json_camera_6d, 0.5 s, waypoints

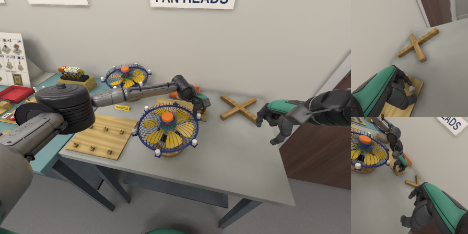R 264 43 425, 1 70 71, -21 -70 69, 32, tips 15 14 124, 15 79 125, 6 44 74, -10 40 66, -21 39 60. L 112 -14 689, 2 70 71, -74 49 -46, 14, tips 15 -26 124, 15 -67 125, 6 -44 74, -10 -40 66, -22 -39 60. Base. Head 13 42. Camera 511, -2 -70 -72
{"right": {"position": [0.264, 0.043, 0.425], "rotation": [-0.978, 0.157, -0.136, -0.207, -0.695, 0.688], "gripper": 0.032, "thumb": [0.015, 0.014, 0.124], "index": [0.015, 0.079, 0.125], "middle": [0.006, 0.044, 0.074], "ring": [-0.010, 0.040, 0.066], "little": [-0.021, 0.039, 0.060]}, "left": {"position": [0.112, -0.014, 0.689], "rotation": [0.670, 0.521, -0.529, -0.742, 0.487, -0.461], "gripper": 0.014, "thumb": [0.015, -0.026, 0.124], "index": [0.015, -0.067, 0.125], "middle": [0.006, -0.044, 0.074], "ring": [-0.010, -0.040, 0.066], "little": [-0.022, -0.039, 0.060]}, "base": [0.000, 0.000, 0.000], "head": [0.226, 0.734]}

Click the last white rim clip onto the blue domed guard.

{"right": {"position": [0.264, 0.042, 0.425], "rotation": [-0.980, 0.154, -0.130, -0.201, -0.698, 0.688], "gripper": 0.033, "thumb": [0.015, 0.014, 0.125], "index": [0.015, 0.080, 0.125], "middle": [0.006, 0.044, 0.072], "ring": [-0.010, 0.040, 0.066], "little": [-0.021, 0.039, 0.060]}, "left": {"position": [0.112, -0.013, 0.689], "rotation": [0.682, 0.513, -0.521, -0.731, 0.495, -0.470], "gripper": 0.006, "thumb": [0.015, -0.032, 0.124], "index": [0.015, -0.060, 0.125], "middle": [0.006, -0.044, 0.074], "ring": [-0.010, -0.040, 0.066], "little": [-0.021, -0.039, 0.060]}, "base": [0.000, 0.000, 0.000], "head": [0.226, 0.734]}
